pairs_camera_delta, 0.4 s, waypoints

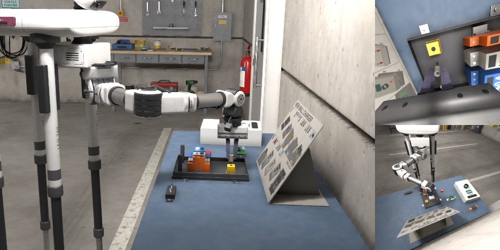R 167 116 1661, -1 97 25, -100 -3 6, 15. Base. Camera 584, 1 -97 -24

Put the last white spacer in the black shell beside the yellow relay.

position x=+0 y=+28 z=+7 rotation rx=-0.1 ry=-0.5 rz=-0.3 grip=-4 | base forward=+0 left=+0 turn_left=+0.0
